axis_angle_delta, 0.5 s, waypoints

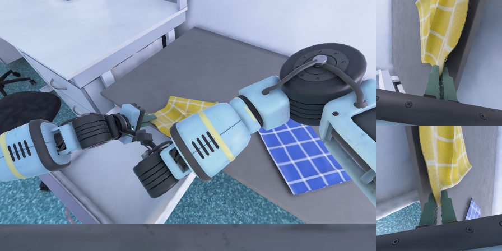R 455 -6 810, 68 -32 -65, 59 -28 76, 9. L 552 125 809, 64 -50 -59, -46 36 -81, 4. Base. Head 0 54. Camera 199 0 1265, 58 0 -81, 0 -100 0

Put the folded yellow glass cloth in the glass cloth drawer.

right position: 4.8 -3.5 18.8; rotation: 0.62 0.79 0.01 24.0; gripper: 0.4
left position: 3.6 -2.4 18.9; rotation: 0.38 0.91 0.18 28.8; gripper: 0.6
base: 0.0 0.0 0.0
